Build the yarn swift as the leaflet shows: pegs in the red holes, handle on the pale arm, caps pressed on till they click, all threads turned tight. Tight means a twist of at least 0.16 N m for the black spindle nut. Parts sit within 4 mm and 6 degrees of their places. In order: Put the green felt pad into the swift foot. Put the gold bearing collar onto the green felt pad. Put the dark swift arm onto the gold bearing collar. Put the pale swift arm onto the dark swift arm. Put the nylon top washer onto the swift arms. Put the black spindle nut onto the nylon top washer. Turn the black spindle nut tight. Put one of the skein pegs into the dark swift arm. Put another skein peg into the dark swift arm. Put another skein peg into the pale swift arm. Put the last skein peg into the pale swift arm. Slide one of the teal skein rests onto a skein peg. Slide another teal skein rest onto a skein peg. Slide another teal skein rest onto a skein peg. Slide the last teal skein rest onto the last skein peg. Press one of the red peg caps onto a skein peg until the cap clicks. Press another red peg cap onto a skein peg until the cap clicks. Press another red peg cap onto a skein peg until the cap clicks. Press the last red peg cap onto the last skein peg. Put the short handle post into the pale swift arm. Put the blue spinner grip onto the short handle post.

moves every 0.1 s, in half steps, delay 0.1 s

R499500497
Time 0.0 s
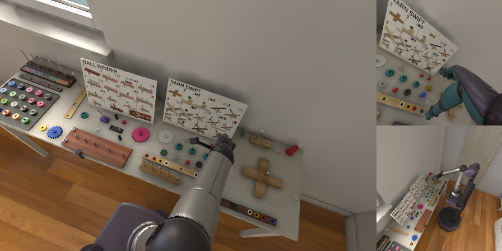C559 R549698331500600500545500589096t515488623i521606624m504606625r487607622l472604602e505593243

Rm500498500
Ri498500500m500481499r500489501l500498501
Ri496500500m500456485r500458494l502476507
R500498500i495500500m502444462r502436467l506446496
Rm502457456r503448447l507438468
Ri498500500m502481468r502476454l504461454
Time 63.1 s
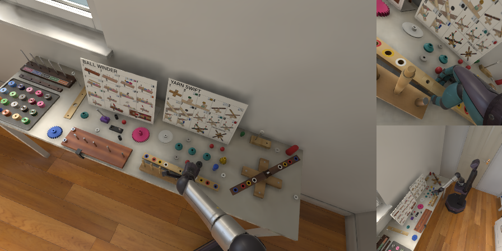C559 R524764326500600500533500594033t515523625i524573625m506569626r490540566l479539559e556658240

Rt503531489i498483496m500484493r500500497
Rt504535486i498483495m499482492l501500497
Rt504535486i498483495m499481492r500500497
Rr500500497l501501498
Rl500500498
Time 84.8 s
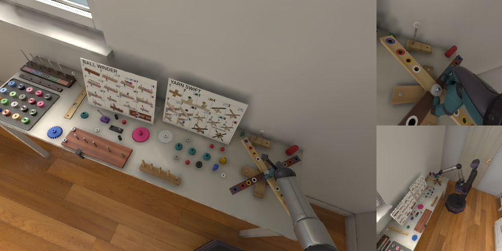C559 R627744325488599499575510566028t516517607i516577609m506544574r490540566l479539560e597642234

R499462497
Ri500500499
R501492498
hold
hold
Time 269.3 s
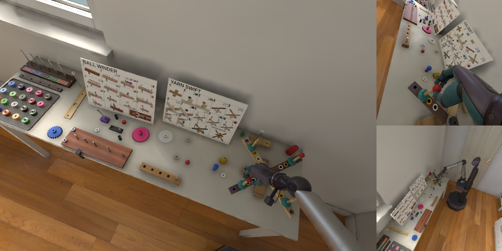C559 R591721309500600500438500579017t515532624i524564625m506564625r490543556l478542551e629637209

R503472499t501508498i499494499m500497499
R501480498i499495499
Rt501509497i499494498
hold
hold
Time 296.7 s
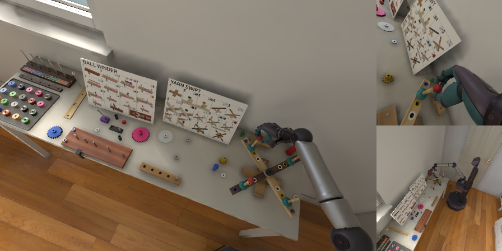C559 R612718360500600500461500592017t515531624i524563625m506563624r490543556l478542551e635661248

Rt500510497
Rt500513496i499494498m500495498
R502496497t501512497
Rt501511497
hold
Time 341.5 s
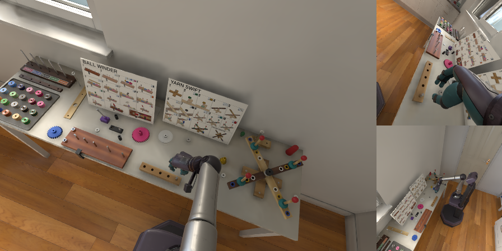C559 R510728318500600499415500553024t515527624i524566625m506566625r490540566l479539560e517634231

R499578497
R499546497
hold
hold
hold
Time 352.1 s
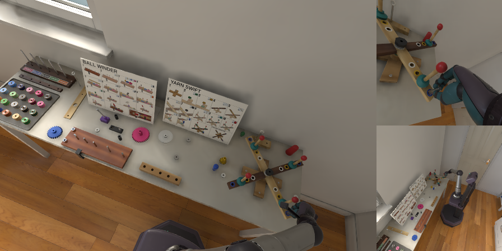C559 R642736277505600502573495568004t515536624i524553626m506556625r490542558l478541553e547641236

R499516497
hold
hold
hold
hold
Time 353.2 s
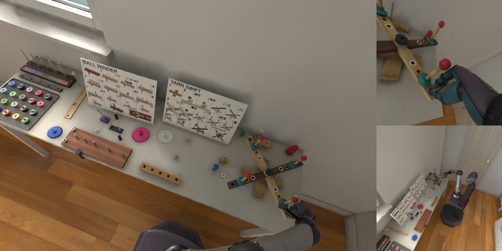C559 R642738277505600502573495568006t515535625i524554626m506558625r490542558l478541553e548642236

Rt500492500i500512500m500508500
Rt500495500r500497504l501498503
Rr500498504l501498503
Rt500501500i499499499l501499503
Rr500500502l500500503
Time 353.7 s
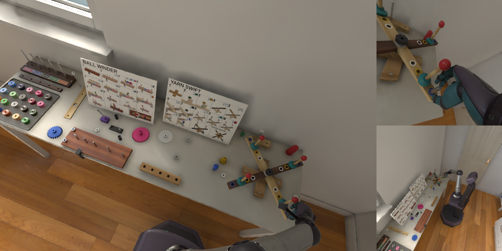C559 R642738277505600502573495568027t515526624i524568626m506567625r490540562l479539556e548642236

Rr500500502
Rr500500502
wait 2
R498480499
R498456499t500498500i500502500m500502500
R498420499
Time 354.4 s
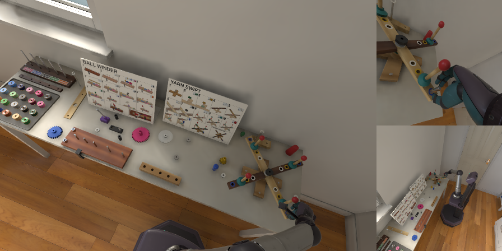C559 R642737277505600502573495568026t515526624i523567625m506567625r490540566l478539559e548642236

R497390501t500495500i500505500m500505500
R494368503
R485360510t500495500i500505500m500505500
R460372525
R434394545
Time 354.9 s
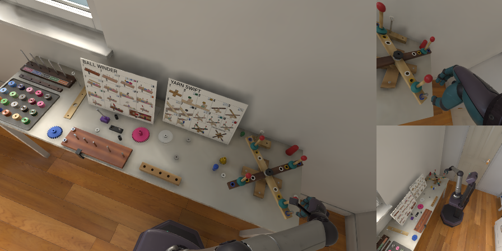C559 R640715278505600502573495568037t515521624i523573625m506573625r490540566l478539559e539638236

R407432563499500502500
R391468578499502502500
R381496583498502503500
R379508587
R377514586
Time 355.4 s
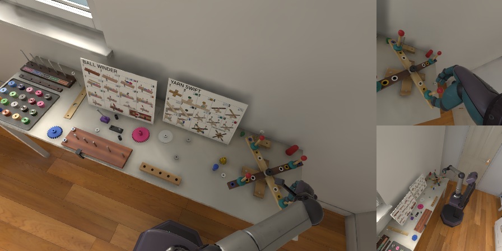C559 R621705292504600501574496567040t515520624i523574625m506575625r490540566l478539559e525635234

R377516586501502503500
R376518587
R376518587500502504500
R376518587
R377516586
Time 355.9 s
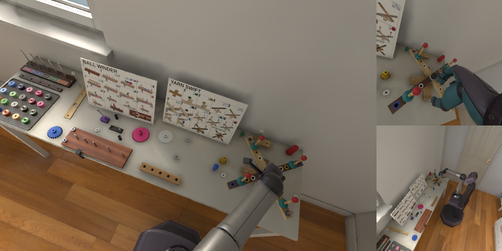C559 R597708310502600500575498566040t515520624i523574625m506575625r490540566l478539559e516634230

R377516586499502502500
R379520587
R383534584501502503500
R391552578501502503500
R410582563501502503500
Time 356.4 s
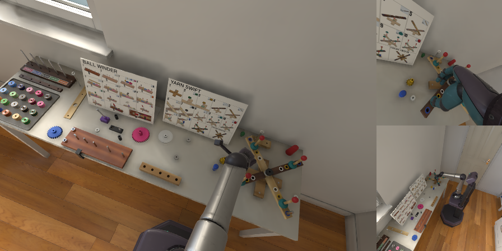C559 R573713327501600500575499566040t515520624i523574625m506575625r490540566l478539559e516634231

R433610546
R459630527
R478634513
R489620503
R497596498
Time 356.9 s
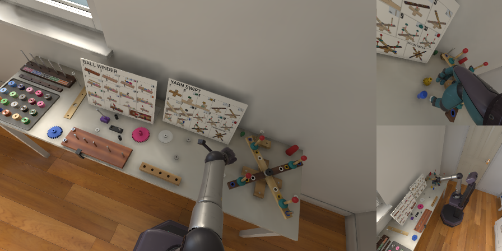C559 R562735335501600500576500565040t515519624i523574625m506575625r490540566l478539559e521636242

R498562496
hold
hold
hold
hold
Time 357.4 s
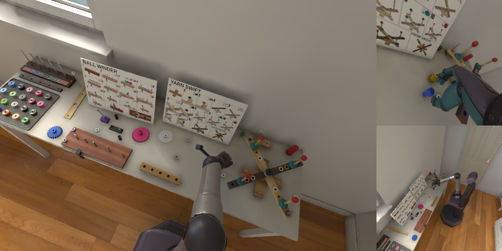C559 R562746335500600500576500565040t515519624i523574625m506575625r490540566l478539559e523637250

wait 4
R502498497
hold
hold
hold
R501514498
R504530498
R502546497
R501554498e510514538
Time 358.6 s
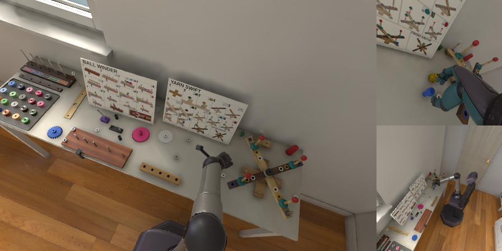C559 R563747335500600500576500565040t515519624i523574625m506575625r490540566l478539559e523638251

R499550497
R499540497
R499524497
hold
R501504498
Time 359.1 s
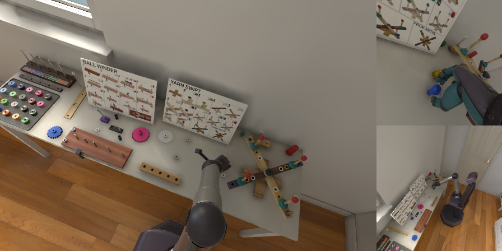C559 R563756335500600500576500565040t515519624i523574625m506575625r490540566l478539559e524640257

Rt500506500i500495500m500494500
Rt500511500i500489500m500489500
Rt500505500i500495501m500495500
Rt500505499i500499500m500498499
Rt500503500i500497500m500497500
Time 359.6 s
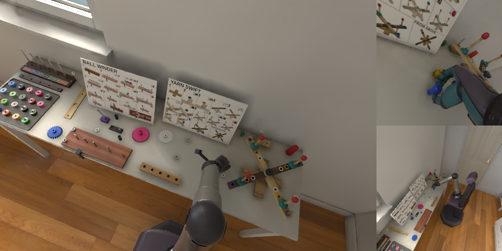C559 R563757335500600500576500565024t515527624i523567625m506566625r490540566l478539559e524640258

Rt500503499i500497499m500497499
Rt501507498i500494499m500495499r500501498l501500498
Rt501513496i499494498m500494498r500500497
Rl501500497
Ri499493498r500500497
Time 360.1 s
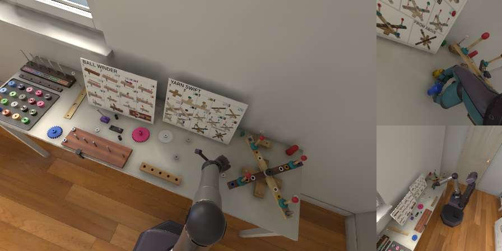C559 R563757335500600500576500565020t515530623i524566625m506564624r490540564l479539558e524640258

Rr500500497l501500498
Rl500500498
Rt502511497r500500497l500500498
hold
Rr500501497l500501498
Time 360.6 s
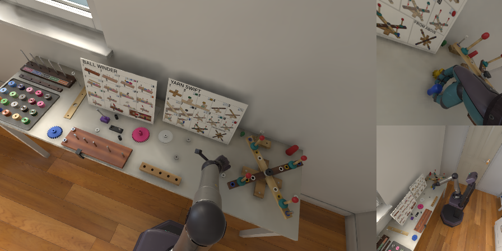C559 R563757335500600500576500565019t515530623i524565625m507564625r490540560l479539554e524640258

R501496498
R501488498
R501476498r500501499l500501498
R501454498
R500432500
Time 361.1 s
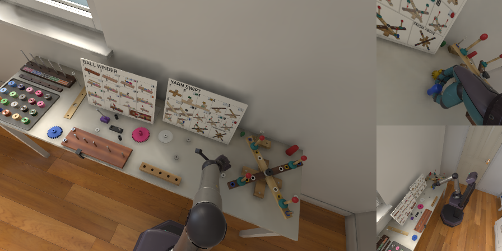C559 R563755335500600500576500565019t515530623i524565625m507563625r490541557l478541552e524640257

R501402498r500501499l500501499
R499378497
R499362497
R499354497499500502500r499501499
R499352497
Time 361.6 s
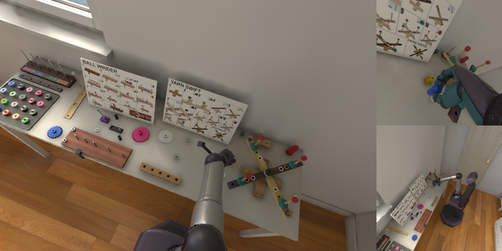C559 R563734335501600500576499565019t515530623i524565625m507563625r490542556l478542551e522636244

R503352495
R515356486
R535366472
R565392453500502500500
R590422435
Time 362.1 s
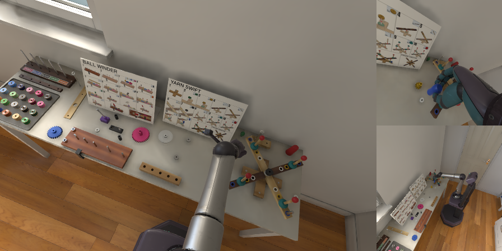C559 R566706332500600500576500565019t515530623i524565625m507563625r490543556l478542550e517634232

R606454423500504500500
R615474415
R619488412500504500500
R622494412500504500500
R622496412500504500500
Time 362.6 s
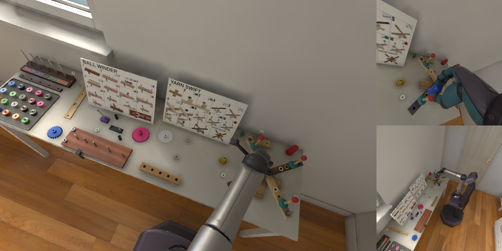C559 R587698317500600500578500563019t515530623i524565625m507563625r490543556l478542550e514634228

R620496411500504500500
R620496411501504498500
R620496411501504498500
R623496410501504498500
R622496412500504500500
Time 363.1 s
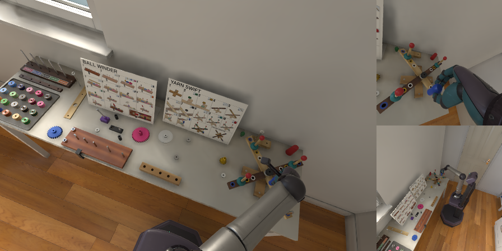C559 R611697300500600500579500561019t515530623i524565625m507563625r490543556l478542550e518634231

R620498411500504500500
R619504412500504500500
R615522415501504498500
R605546420
R580580438
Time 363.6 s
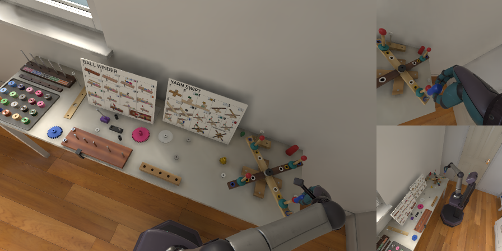C559 R635699283500600500581500559019t515530623i524565625m507563625r490543556l478542550e530636237

R552602459500502500500
R528604477
R512586488
R501556494
hold
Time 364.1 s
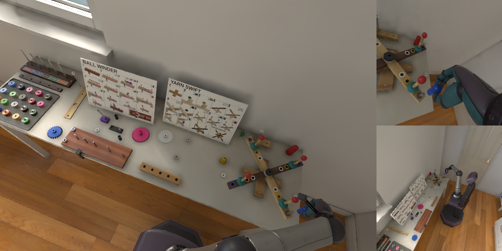C559 R644717276499600500581501558019t515530623i524565625m507563625r490543556l478542550e541639239

hold
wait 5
R497498501
hold
hold
hold
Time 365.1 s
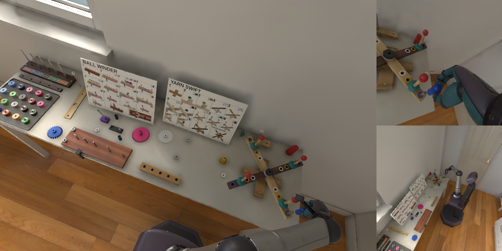C559 R644719276500600500581500558019t515530623i524565625m507563625r490543556l478542550e542640239

R490510501503500495500
R485522503505500491500
R483528501
R488528500
R496526500
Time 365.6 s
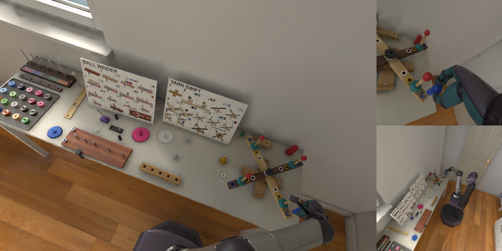C559 R642722277503600502581496558019t515530623i524565625m507563625r490543556l478542550e541639238

R498522499
R498520499
R498522499
R498536499
R498548499
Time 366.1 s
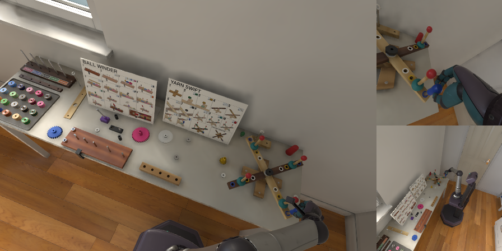C559 R642727277503600502581496558019t515530623i524565625m507563625r490543556l478542550e542640238

R498554499
R498552499e525508494
R497540501e520506493
R498528499e516506493
R498516499
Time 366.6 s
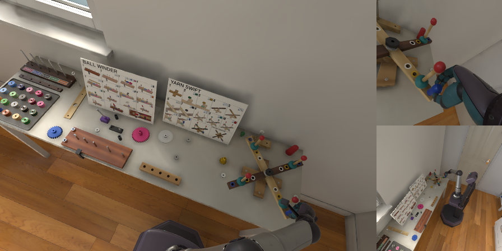C559 R642737277503600502581496558019t515530623i524565625m507563625r490543556l478542550e546641238

hold
hold
hold
hold
hold
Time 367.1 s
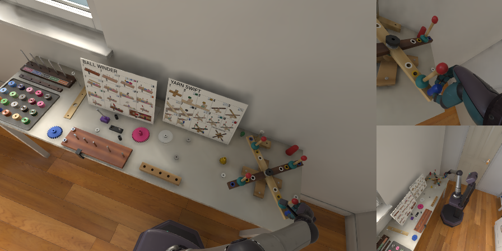C559 R642738277503600502581496558019t515530623i524565625m507563625r490543556l478542550e547642237

hold
R503498502t503511497i498492498
R511498504
R515498506
R517500507
R517500507
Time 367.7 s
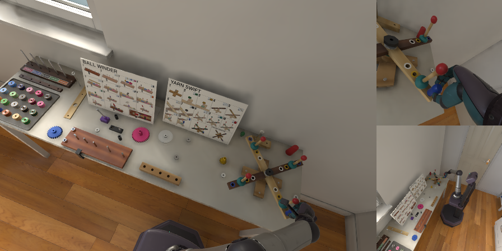C559 R643738278503600502581496558019t516530623i523565625m506563624r490543556l478542550e548642238

R519500507
R519498507
R518498506
R511498504t500512497m500497499
hold
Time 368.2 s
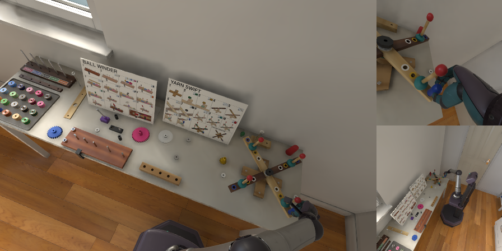C559 R647738279503600502581496558019t516530623i523565625m506563624r490543556l478542550e551644239

hold
hold
Rt501507499i500495499m500498500
Rt501505499i500496499m500499500
Rt500502500i500499500
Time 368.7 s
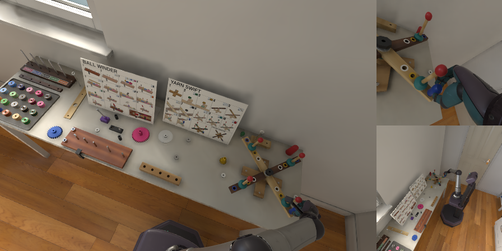C559 R648738279503600502581496558020t515530624i523565625m507563625r490543556l478542550e552644239

Rt500499500i499501500m500501500
Rt500497500i499503500m500503500
Rt500495500i500505500m500505500
Rt500491500i500508500m500510500r500499504l501498504
Rt500493500i501506500m500508500l501497504
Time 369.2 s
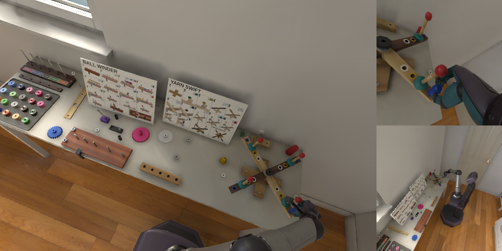C559 R648738279503600502581496558026t515526624i523568625m507566625r490543556l478542550e552644239

Rr500498507l500499504
Rr500500504l500499502
Rr500500504l500500502
Rr500500502
Rr500500502l501500502
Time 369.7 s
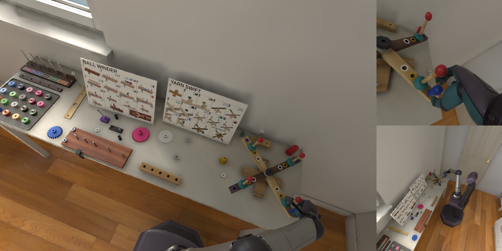C559 R648738279503600502581496558040t515520624i524574625m507574625r490541563l478539556e552644239

Rr500500502
Rr500500502l501500502
Rl500500502
Rr500499501
hold
R498496499
R498480499l501500501
R498458499
R499424497
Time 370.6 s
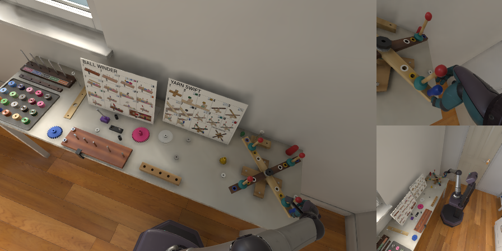C559 R648738279503600502581496558040t515519624i524574625m507574625r490540566l478539559e552644239

R497396494
R492378479
R483374455
R474386429
R467402411
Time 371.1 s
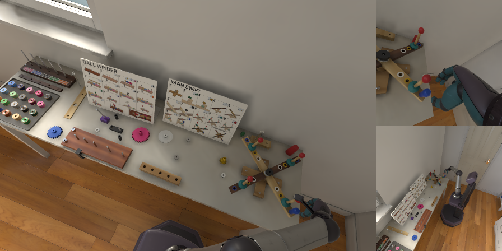C559 R647719277504600502581496558040t515519624i524574625m507574625r490540566l479539560e543640238

R468424412
R472444425
R482466452
hold
hold
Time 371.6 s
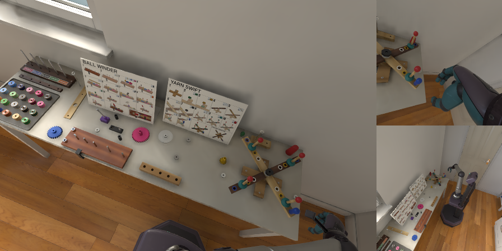C559 R642704262504600502581496558040t515519624i524574625m507574625r490540566l479539560e534637233

R498498496
hold
hold
hold
hold
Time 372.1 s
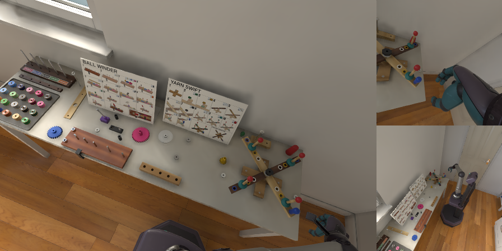C559 R641703261503600502581496558040t515519624i524574625m507574625r490540566l479539560e533637232

hold
hold
hold
hold
hold
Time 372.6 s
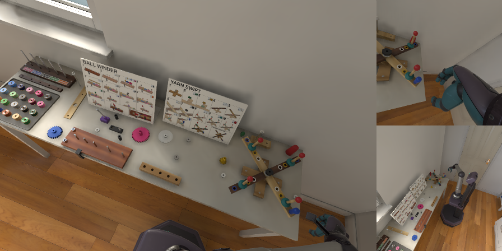C559 R641703261503600502581496558040t515519624i524574625m507574625r490540566l479539560e533637232

done
